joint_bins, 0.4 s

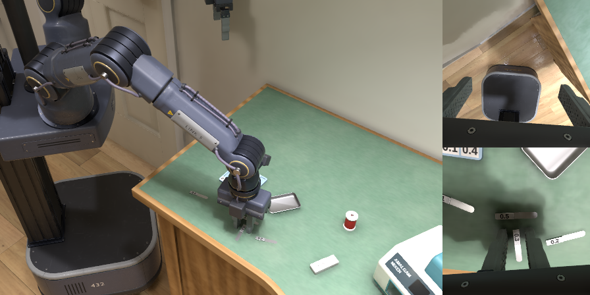R joints 44 45 2 67 -19 55 -85, 450 -581 12, 0 1 -100, 78 -63 0, 22. L joints -39 47 -17 70 -6 73 28, 519 -4 208, 0 0 -100, 0 -100 0, 110. Torso joints 499. Camera 268 -1273 926, 14 72 -68, 98 -20 -2

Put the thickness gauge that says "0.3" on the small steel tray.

127 127 127 130 127 126 129 0 128 128 128 128 128 128 128 255 128
